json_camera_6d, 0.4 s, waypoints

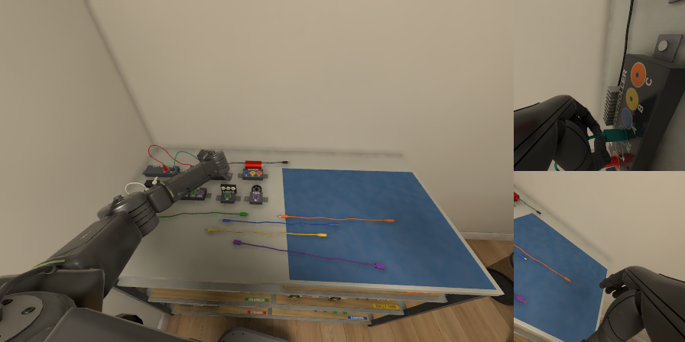R 472 137 303, 0 69 72, 21 -70 68, 81, tips 13 -10 103, 18 89 104, 3 90 105, -11 90 102, -24 88 86. L -236 -20 819, -69 41 60, -8 77 -63, 0, tips 14 -33 88, 17 -43 89, 5 -38 54, -8 -35 49, -18 -34 44. Base. Head 13 46. Camera 622, 0 -70 -72
{"right": {"position": [0.472, 0.137, 0.303], "rotation": [-0.978, -0.151, 0.147, 0.210, -0.704, 0.678], "gripper": 0.081, "thumb": [0.013, -0.010, 0.103], "index": [0.018, 0.089, 0.104], "middle": [0.003, 0.090, 0.105], "ring": [-0.011, 0.090, 0.102], "little": [-0.024, 0.088, 0.086]}, "left": {"position": [-0.236, -0.020, 0.819], "rotation": [0.721, 0.485, 0.495, -0.084, 0.770, -0.633], "gripper": 0.000, "thumb": [0.014, -0.033, 0.088], "index": [0.017, -0.043, 0.089], "middle": [0.005, -0.038, 0.054], "ring": [-0.008, -0.035, 0.049], "little": [-0.018, -0.034, 0.044]}, "base": [0.000, 0.000, 0.000], "head": [0.220, 0.799]}

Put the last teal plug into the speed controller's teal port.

{"right": {"position": [0.473, 0.137, 0.302], "rotation": [-0.979, -0.146, 0.145, 0.206, -0.705, 0.679], "gripper": 0.081, "thumb": [0.013, -0.010, 0.103], "index": [0.018, 0.089, 0.104], "middle": [0.003, 0.090, 0.105], "ring": [-0.011, 0.090, 0.102], "little": [-0.024, 0.088, 0.086]}, "left": {"position": [-0.231, -0.025, 0.813], "rotation": [0.711, 0.497, 0.497, -0.086, 0.763, -0.641], "gripper": 0.015, "thumb": [0.015, -0.020, 0.091], "index": [0.015, -0.057, 0.092], "middle": [0.006, -0.037, 0.065], "ring": [-0.008, -0.034, 0.056], "little": [-0.018, -0.033, 0.049]}, "base": [-0.001, 0.000, 0.000], "head": [0.220, 0.799]}
